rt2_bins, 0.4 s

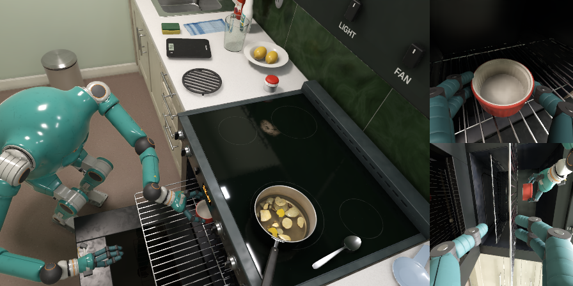R 558 -282 542, 67 71 -22, 15 16 97, 41, tips 0 -30 145, 12 29 147, -12 29 146. L 794 8 617, 84 31 -45, 33 -94 -3, 83, tips 0 52 146, 12 -49 147, -12 -47 147. Camera 975 -590 1764, -18 63 -75, 92 38 10

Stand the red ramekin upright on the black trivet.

0 128 128 128 128 128 128 170 128 128 128 128 128 128 128 128 128 80 98 180 128 128 130 118 128 128 128 128 128 128 128 128 128
